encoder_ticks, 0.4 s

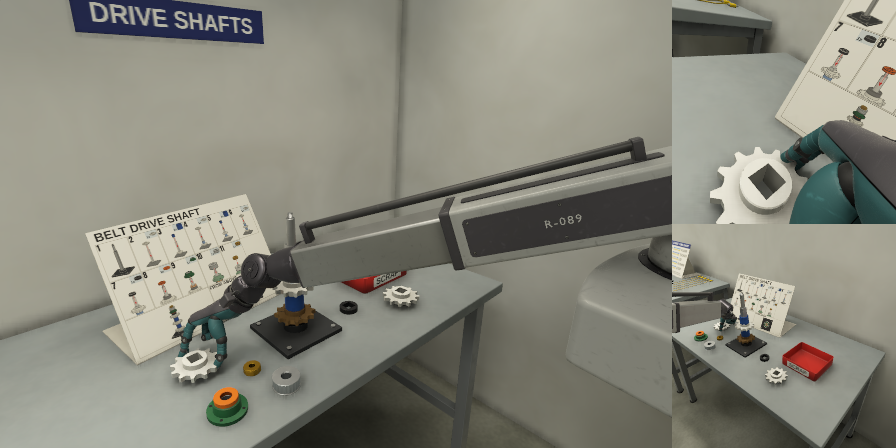R joints -35 70 262 29 -35 -10, 664 538 22, -21 30 -93, 83 55 -1, 72, tips 14 8 122, 24 92 122, 7 97 123, -8 29 65, -17 30 57. Torso joints 693. Base. Camera -82 680 560, 79 -51 -33, -55 -84 -1
1648,2849,262,2378,1652,1936,72,14,8,122,24,92,122,7,97,123,-8,29,65,-17,30,57,693,0,0,2048

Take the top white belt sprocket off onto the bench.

1647,2847,262,2378,1655,1935,74,15,7,122,24,94,122,7,98,123,-8,28,65,-16,30,58,693,0,0,2048
